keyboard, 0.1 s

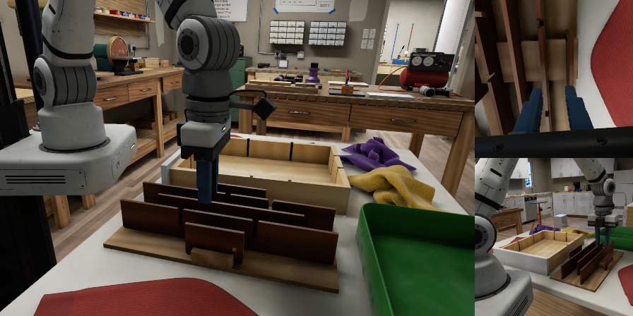R -41 226 445, 0 100 0, -20 0 -98, 26. Camera 345, 1 35 94, 100 -3 0

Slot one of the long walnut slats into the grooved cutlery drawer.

> d4 f5 w3 e1
